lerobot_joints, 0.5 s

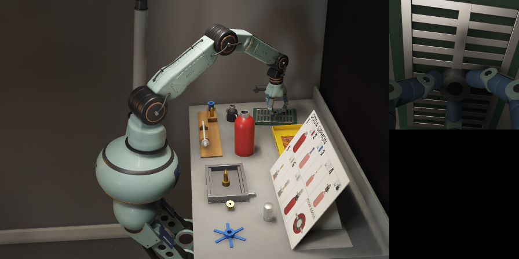R joints -32 49 71 -5 54 -23, 511 330 31, 0 0 -100, 53 85 0, 29, tips 0 -22 147, 20 11 147, -20 12 146. Torso joints 278. Base. Camera 169 -1586 1124, -1 85 -52, 100 -1 -5
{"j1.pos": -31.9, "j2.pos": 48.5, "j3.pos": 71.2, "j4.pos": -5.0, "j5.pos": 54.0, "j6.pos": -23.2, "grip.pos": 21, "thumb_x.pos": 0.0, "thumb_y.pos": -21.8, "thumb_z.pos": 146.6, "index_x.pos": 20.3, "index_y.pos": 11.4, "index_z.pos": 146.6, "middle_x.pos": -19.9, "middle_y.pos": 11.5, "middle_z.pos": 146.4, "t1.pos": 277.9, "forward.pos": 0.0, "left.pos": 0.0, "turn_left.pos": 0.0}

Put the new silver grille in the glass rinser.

{"j1.pos": -32.2, "j2.pos": 44.6, "j3.pos": 70.4, "j4.pos": -4.8, "j5.pos": 58.6, "j6.pos": -23.4, "grip.pos": 8, "thumb_x.pos": 0.0, "thumb_y.pos": 3.0, "thumb_z.pos": 132.8, "index_x.pos": -9.9, "index_y.pos": -6.4, "index_z.pos": 125.5, "middle_x.pos": 8.9, "middle_y.pos": -5.0, "middle_z.pos": 126.3, "t1.pos": 278.0, "forward.pos": 0.1, "left.pos": -0.1, "turn_left.pos": 0.0}
